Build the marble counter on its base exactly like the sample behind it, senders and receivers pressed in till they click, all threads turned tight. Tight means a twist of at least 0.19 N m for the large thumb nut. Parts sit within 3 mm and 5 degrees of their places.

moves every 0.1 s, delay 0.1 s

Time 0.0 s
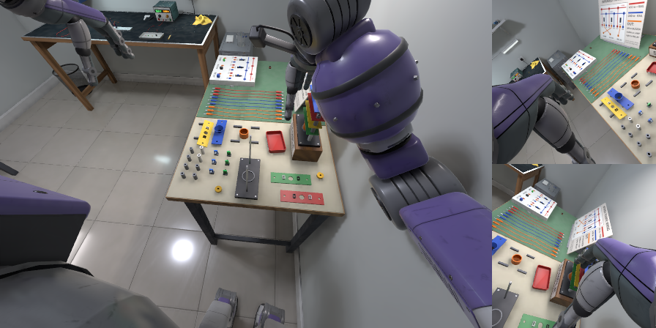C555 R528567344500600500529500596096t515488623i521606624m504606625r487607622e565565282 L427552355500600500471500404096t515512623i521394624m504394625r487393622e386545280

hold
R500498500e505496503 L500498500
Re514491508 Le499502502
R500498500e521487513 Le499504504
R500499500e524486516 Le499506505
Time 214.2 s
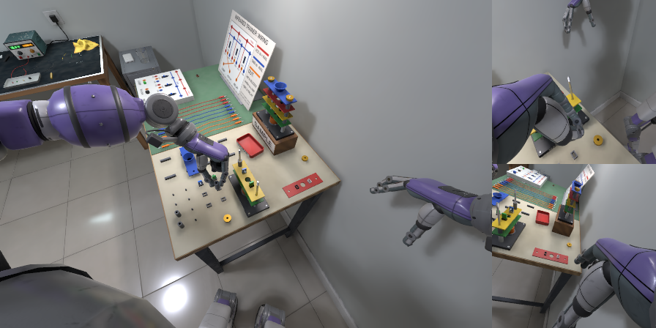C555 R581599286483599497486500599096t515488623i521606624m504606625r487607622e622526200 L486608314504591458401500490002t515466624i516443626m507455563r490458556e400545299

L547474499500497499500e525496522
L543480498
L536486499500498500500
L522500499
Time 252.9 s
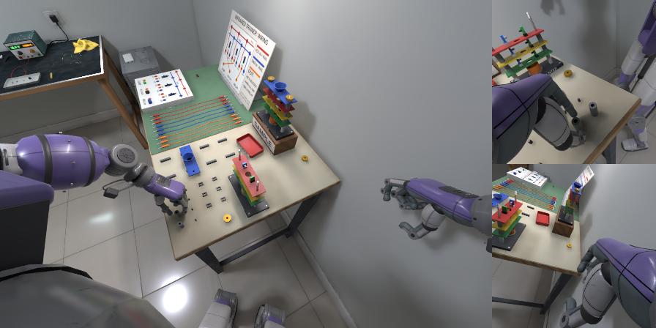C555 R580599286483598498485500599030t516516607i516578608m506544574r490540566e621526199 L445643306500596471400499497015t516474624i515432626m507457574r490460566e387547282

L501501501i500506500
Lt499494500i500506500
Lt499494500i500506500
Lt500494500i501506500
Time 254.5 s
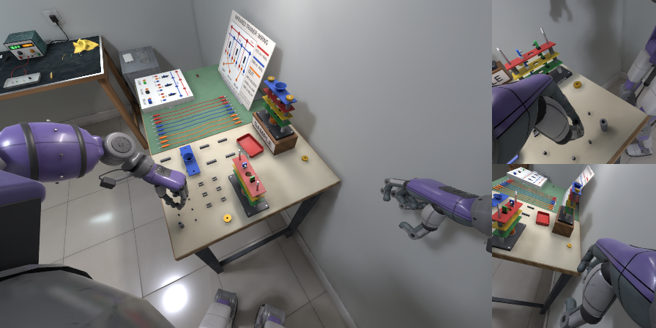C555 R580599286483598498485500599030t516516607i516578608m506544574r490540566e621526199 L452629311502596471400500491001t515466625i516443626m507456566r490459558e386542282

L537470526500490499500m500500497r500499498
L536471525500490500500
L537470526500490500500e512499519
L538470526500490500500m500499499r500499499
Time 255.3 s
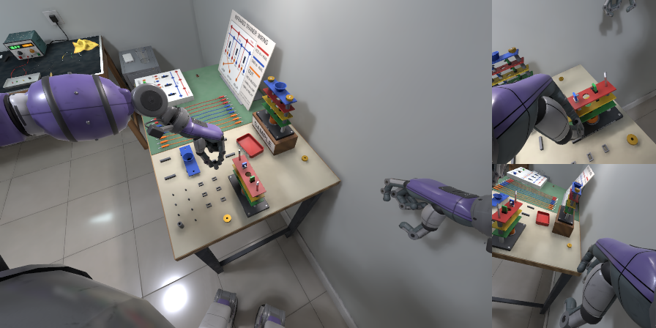C555 R580599286483598498485500599030t516516607i516578608m506544574r490540566e621526199 L483604331511595473407500463002t515466625i516443626m507455563r490457555e397542297

L532479522500492500500
L525489518501493500500
L515501511
L505510504500498500500
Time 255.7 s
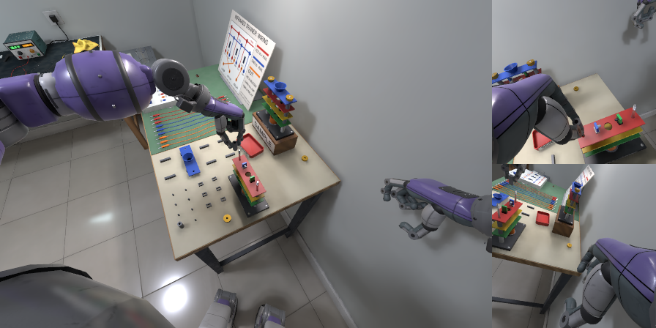C555 R580599286483598498485500599030t516516607i516578608m506544574r490540566e621526199 L495597340514596474411500454002t515466625i516443626m507455563r490457555e404543303

L500510500
hold
hold
hold
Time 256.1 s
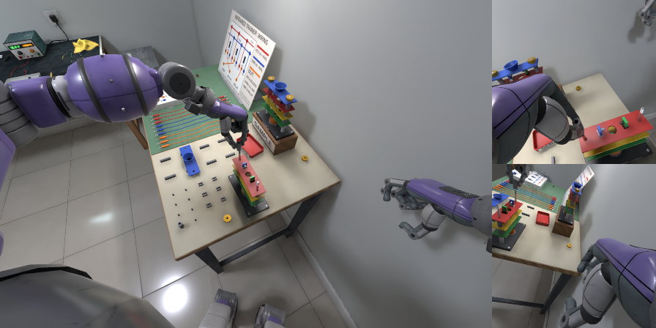C555 R580599286483598498485500599030t516516607i516578608m506544574r490540566e621526199 L496600340514596474412500453002t515466625i516443626m507455563r490457555e405544303

L500501500
L501503500e502497502
L502504500
L501505500
L500506500500500501500
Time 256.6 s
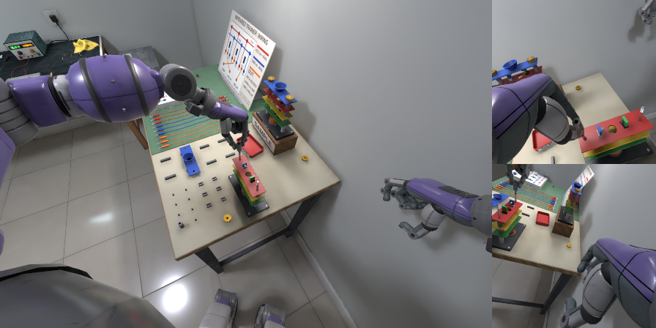C555 R580599286483598498485500599030t516516607i516578608m506544574r490540566e621526199 L496601340514596474412500453002t515466625i516443626m507455563r490457555e405543304

L500506500
L500505500
hold
Lt503487496
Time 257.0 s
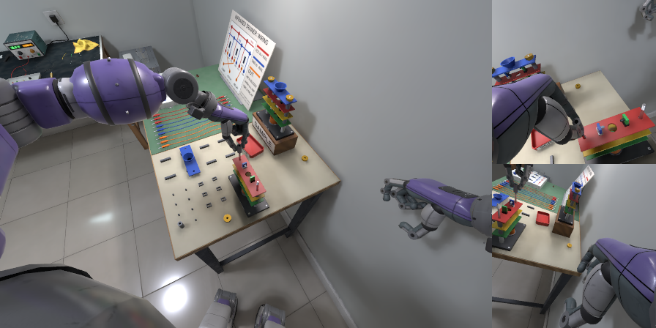C555 R580599286483598498485500599030t516516607i516578608m506544574r490540566e621526199 L496604340513596474412499453002t515466625i516443626m507455563r490457555e406544304

hold
hold
L500507500
L501515500
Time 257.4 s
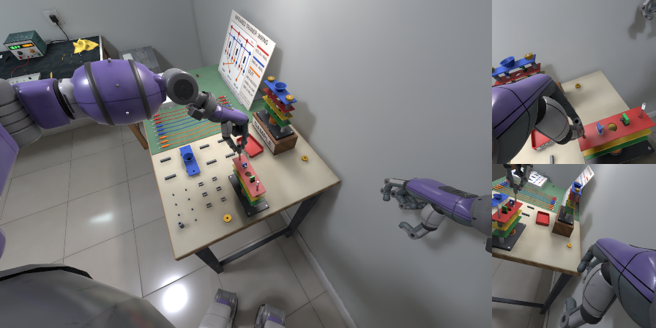C555 R580599286483598498485500599030t516516607i516578608m506544574r490540566e621526199 L496604340513596474412499453002t516466625i516443626m507455563r490457555e406544304

L501520500
L500518500
L500514500
L500511500
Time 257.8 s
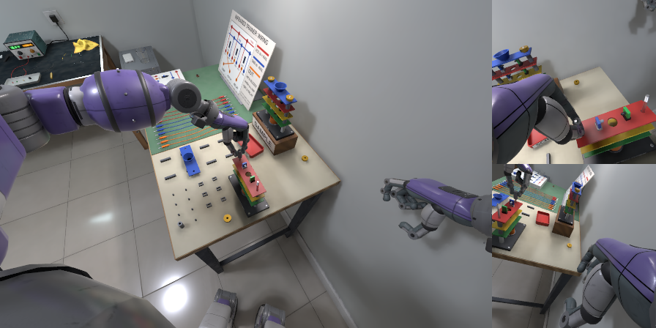C555 R580599286483598498485500599030t516516607i516578608m506544574r490540566e621526199 L496611340513596474412499453002t516466625i516443626m507455563r490457555e407548304

hold
L500502500
hold
hold
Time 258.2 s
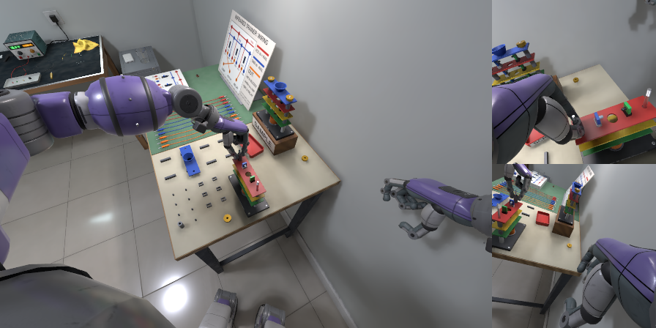C555 R580599286483598498485500599030t516516607i516578608m506544574r490540566e621526199 L496613340513596474412499453002t516466625i516443626m507455563r490457555e408548304

Lt500493498i501507498
Lt499500500i500501500
Lt500501500i500499500
L500498501t501502500i500499500
L497490505t501502500i500498500
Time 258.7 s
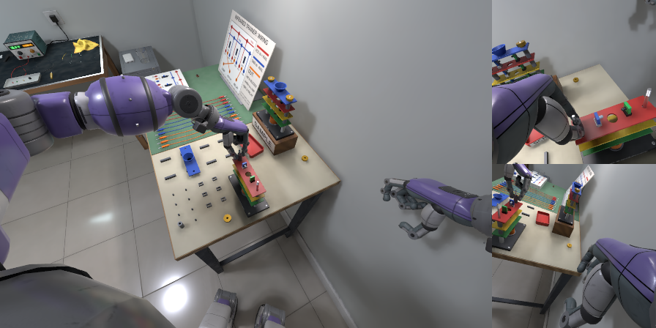C555 R580599286483598498485500599030t516516607i516578608m506544574r490540566e621526199 L496613340513596474412499453004t515468625i516442626m507455563r490457555e408548304

L493482510t500502500i499497500
L483481511499502499500t499507499i499491499m500502503r500501504
L474487505498505499500t499505499m500503505r500503506
L469501489498507499500m499501507r500503507
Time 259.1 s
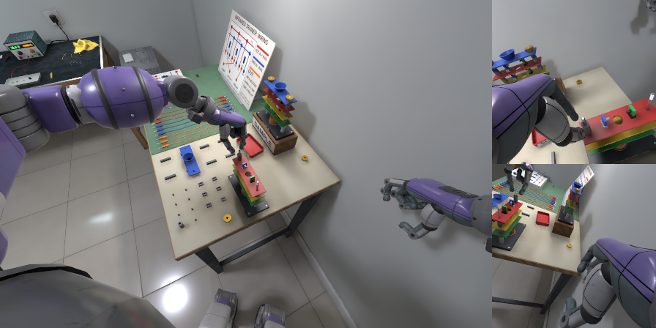C555 R580599286483598498485500599030t516516607i516578608m506544574r490540566e621526199 L493608343513596474411500454009t516471625i515438626m507456563r490458556e406546304

L469514472498509499500i500498500r500501506
L470521463497510499500m500500503r500500504
L469522461497510499500i500501500m500500502
L470522462497510499500t500500501m500500502r500500501e482496480
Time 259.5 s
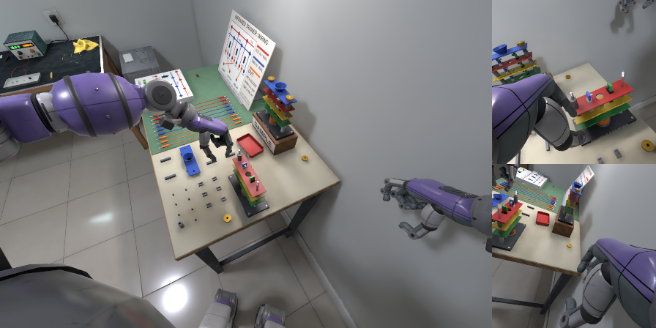C555 R580599286483598498485500599030t516516607i516578608m506544574r490540566e621526199 L480611335511595469407500464015t515474624i515432625m506457570r490460564e398546296

L471521463496509499500m500500502r500500501
L470521463496510499500m500500502
L470522461496510499500
L470522462497510499500m500499502
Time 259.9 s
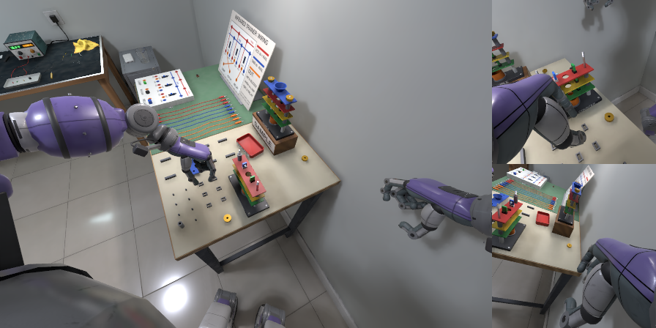C555 R580599286483598498485500599030t516516607i516578608m506544574r490540566e621526199 L466621317508593463402500479014t515474625i515432625m506458573r490460566e389545286

L470523462497510500500
L472524465497509500500
L474527467497508500500
L483529478498506500500
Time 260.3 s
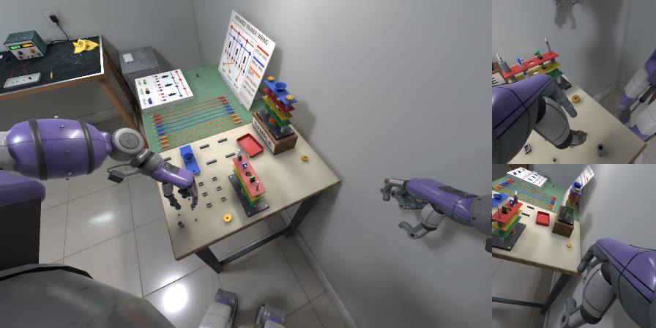C555 R580599286483598498485500599030t516516607i516578608m506544574r490540566e621526199 L453631302503591459400500493014t515474625i515432625m506457574r490460566e386544281

L492530489
L498525497
L499518500
L500510500
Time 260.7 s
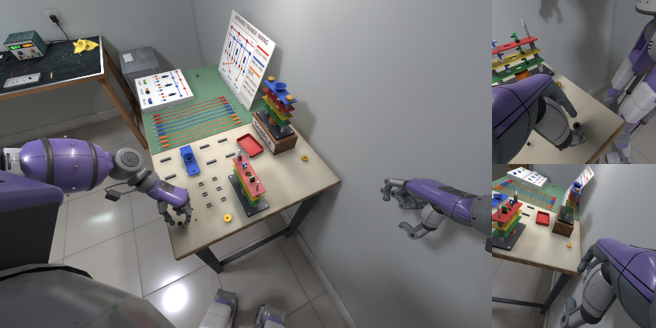C555 R580599286483598498485500599030t516516607i516578608m506544574r490540566e621526199 L450642297502591458400500497014t515474625i515432625m506457574r490460566e388550282

hold
hold
hold
L499499501500501500500t500494500i500505500
hold
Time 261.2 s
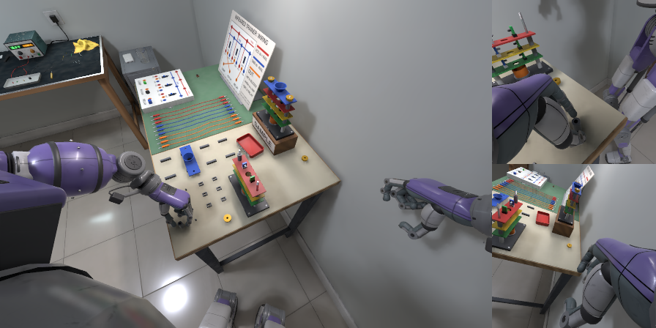C555 R580599286483598498485500599030t516516607i516578608m506544574r490540566e621526199 L450644297501591458400500497014t515474625i515432625m506457574r490460566e389550282

Lt500494500i500505500
Lt500494500i500505500
Lt500494499i501505500
Lt500494500i501505500
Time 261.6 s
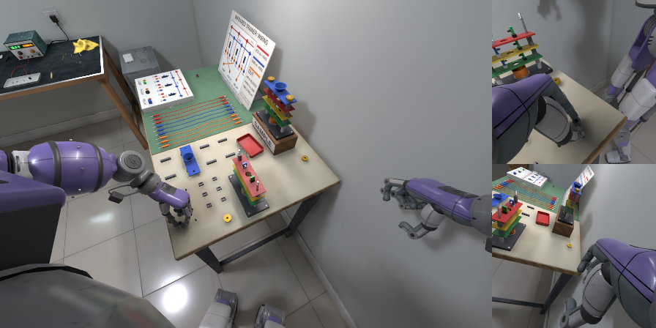C555 R580599286483598498485500599030t516516607i516578608m506544574r490540566e621526199 L450643297501591458400500498004t515467625i515438625m506457574r490460566e389550282

Lt500498499i500502499
Lt501493498i501507498m500500499r500500499
Lt501488496i501511496m500500497r500500497
Lt501487495i502513495
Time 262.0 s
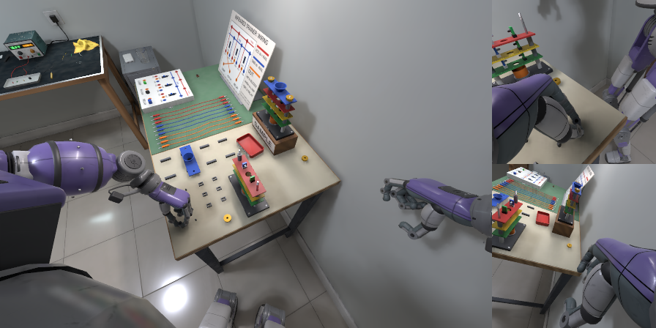C555 R580599286483598498485500599030t516516607i516578608m506544574r490540566e621526199 L450643297501591458400500498001t515464625i516441626m506457574r490460565e389550282

L500498501t501486495m500500497r500500497
L500488501500499500500i502513496m500500497r500500497
L503477501m500500497
L514468504500497500500t502487496m500500497r500500497e494483499
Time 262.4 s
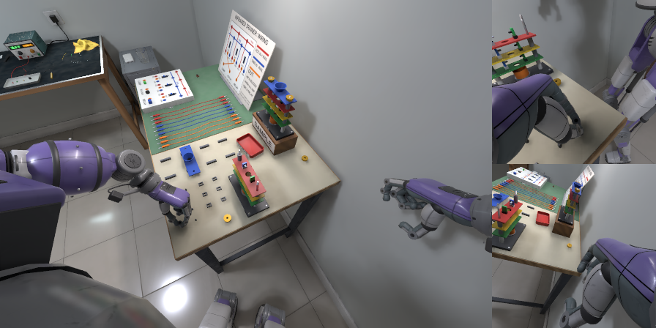C555 R580599286483598498485500599030t516516607i516578608m506544574r490540566e621526199 L450640298501591458400500497000t515464624i516441625m507456570r490460561e387547281

L527465507500494500500e497485503
L537465511500491500500m500500497r500499497
L541469512499490500500
L543470512499490500500m500500497r500499498
